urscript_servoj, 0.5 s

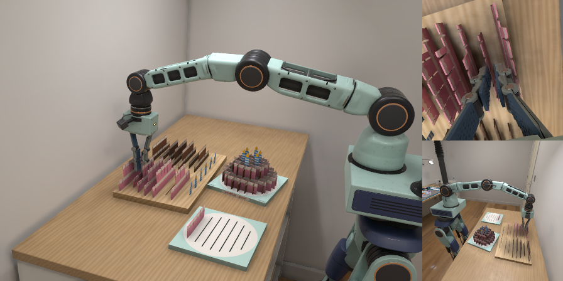R joints -3 74 -12 35 12 71 -92, 730 -10 73, 1 -1 -100, 100 -4 1, 10. Torso joints 432. Base. Camera 206 1111 669, 23 -90 -37, -96 -28 6
servoj([-0.0513, 1.2951, -0.2132, 0.6110, 0.2110, 1.2389, -1.6109])
rq_move(237)
set_torso([0.432])
set_base([0.000, 0.000, 0.0000])

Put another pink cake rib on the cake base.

servoj([-0.0559, 1.2939, -0.2092, 0.6564, 0.2104, 1.1940, -1.6141])
set_base([0.000, 0.000, -0.0004])
